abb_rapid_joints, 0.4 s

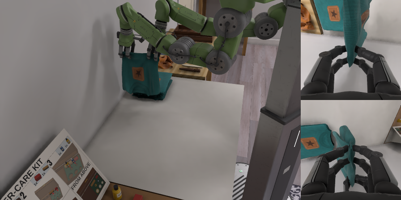R joints -43 41 31 43 154 128 56, 480 292 295, -8 38 -92, -61 72 34, 4, tips 18 -10 144, 18 10 144, -18 11 144, -18 -7 143. L joints 25 9 70 42 63 -137 -20, 591 380 296, 29 -8 -95, -59 77 -24, 3, tips 18 10 143, 18 -9 144, -18 -10 144, -18 10 143. Torso joints 768. Base. Camera -579 984 916, 70 -43 -57, -56 -83 -5
T_ROB_R: MoveAbsJ [-43.4,41.0,31.2,43.2,153.7,128.1,55.6], vmax, fine, tool0;
T_ROB_R: g_MoveTo 3.8;
T_ROB_R: Set_thumb [18.3,-10.0,143.8];
T_ROB_R: Set_index [18.4,9.8,144.3];
T_ROB_R: Set_middle [-18.4,10.6,144.2];
T_ROB_R: Set_ring [-18.4,-7.4,143.0];
T_ROB_L: MoveAbsJ [24.6,9.1,69.9,42.1,63.0,-136.5,-19.8], vmax, fine, tool0;
T_ROB_L: g_MoveTo 3.0;
T_ROB_L: Set_thumb [18.4,10.0,143.4];
T_ROB_L: Set_index [18.4,-9.0,143.7];
T_ROB_L: Set_middle [-18.4,-9.6,143.8];
T_ROB_L: Set_ring [-18.4,9.9,143.4];
Set_torso [767.8];
Set_base [0.0,0.0,0.0];

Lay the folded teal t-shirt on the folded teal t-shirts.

T_ROB_R: MoveAbsJ [-43.3,41.3,31.6,43.1,153.3,128.9,55.3], vmax, fine, tool0;
T_ROB_R: g_MoveTo 0.0;
T_ROB_R: Set_thumb [18.5,17.7,126.9];
T_ROB_R: Set_index [18.4,-30.2,114.3];
T_ROB_R: Set_middle [-18.4,-29.0,115.6];
T_ROB_R: Set_ring [-18.4,29.5,116.2];
T_ROB_L: MoveAbsJ [24.6,9.5,70.3,42.0,63.8,-137.5,-19.1], vmax, fine, tool0;
T_ROB_L: g_MoveTo 0.0;
T_ROB_L: Set_thumb [18.3,-16.8,126.9];
T_ROB_L: Set_index [18.4,29.6,115.2];
T_ROB_L: Set_middle [-18.4,29.9,115.2];
T_ROB_L: Set_ring [-18.4,-29.1,115.7];
Set_torso [763.6];
Set_base [-0.1,0.0,0.0];
